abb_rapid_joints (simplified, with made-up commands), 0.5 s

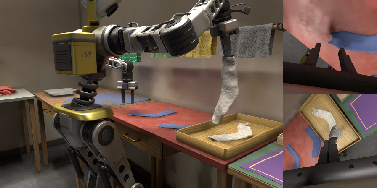R joints 101 114 -68 118 -84 101 -137, 264 -505 1120, 33 -6 -94, -59 -79 -16, 2. L joints 73 38 -99 119 -111 80 -73, 333 108 842, 0 0 -100, 38 -92 0, 45. Torso joints 426. Base. Camera -580 -852 1130, 72 67 -18, 68 -73 -2
T_ROB_R: MoveAbsJ [100.6,113.6,-67.6,118.0,-83.6,101.3,-137.1], v10, fine, tool0;
T_ROB_R: g_MoveTo 1.7;
T_ROB_L: MoveAbsJ [73.4,37.6,-98.7,119.3,-111.1,80.4,-73.0], v10, fine, tool0;
T_ROB_L: g_MoveTo 45.1;
Set_torso [425.6];
Set_base [0.0,0.0,0.0];

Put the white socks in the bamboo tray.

T_ROB_R: MoveAbsJ [101.4,113.7,-68.7,118.1,-84.6,101.0,-158.1], v10, fine, tool0;
T_ROB_R: g_MoveTo 0.8;
T_ROB_L: MoveAbsJ [73.5,37.6,-98.7,119.3,-111.0,80.4,-73.0], v10, fine, tool0;
Set_base [0.1,0.0,0.0];
